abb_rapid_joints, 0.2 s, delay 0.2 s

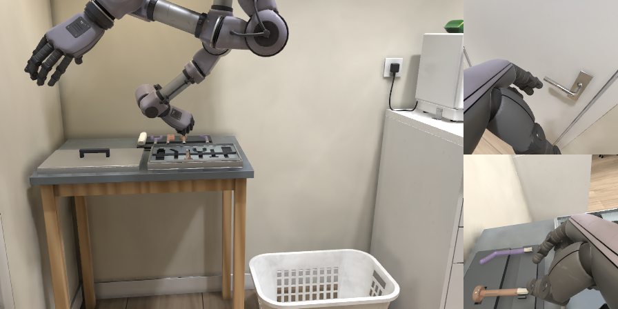R joints -1 -7 52 -38 -96 -145, 217 -355 91, 4 -71 -70, -99 4 -10, 11, tips 15 28 124, 22 65 125, 5 44 74, -11 40 66, -27 37 60. L joints -27 3 136 -10 -65 80, 370 293 369, 50 -43 -76, -49 -86 16, 96, tips 15 12 123, 26 -105 124, 5 -106 125, -16 -106 122, -40 -102 103. Torso joints 737. Base. Camera -90 1201 439, 8 -96 -28, -100 -8 1
T_ROB_R: MoveAbsJ [-0.6,-6.8,52.3,-38.2,-95.7,-145.2], vmax, fine, tool0;
T_ROB_R: g_MoveTo 11.1;
T_ROB_R: Set_thumb [15.2,28.3,123.8];
T_ROB_R: Set_index [22.1,65.1,125.3];
T_ROB_R: Set_middle [5.0,43.6,74.0];
T_ROB_R: Set_ring [-11.3,39.7,65.8];
T_ROB_R: Set_little [-27.0,37.4,59.7];
T_ROB_L: MoveAbsJ [-26.9,2.7,135.9,-10.3,-65.1,79.7], vmax, fine, tool0;
T_ROB_L: g_MoveTo 96.0;
T_ROB_L: Set_thumb [15.0,12.0,123.1];
T_ROB_L: Set_index [25.9,-105.5,124.4];
T_ROB_L: Set_middle [5.0,-106.2,125.3];
T_ROB_L: Set_ring [-16.1,-106.4,121.7];
T_ROB_L: Set_little [-39.7,-102.0,103.2];
Set_torso [736.6];
Set_base [0.0,0.0,0.0];

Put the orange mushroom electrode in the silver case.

T_ROB_R: MoveAbsJ [-0.4,-5.8,52.0,-37.1,-94.7,-145.9], vmax, fine, tool0;
T_ROB_R: g_MoveTo 11.0;
T_ROB_R: Set_thumb [15.3,28.6,123.9];
T_ROB_R: Set_index [22.0,65.1,125.3];
T_ROB_R: Set_middle [5.0,43.6,73.9];
T_ROB_R: Set_ring [-11.5,39.9,65.2];
T_ROB_R: Set_little [-27.3,37.3,59.1];
T_ROB_L: MoveAbsJ [-26.8,2.4,135.9,-10.3,-65.0,79.5], vmax, fine, tool0;
T_ROB_L: Set_index [25.9,-105.4,124.4];
Set_base [-0.1,0.0,0.0];
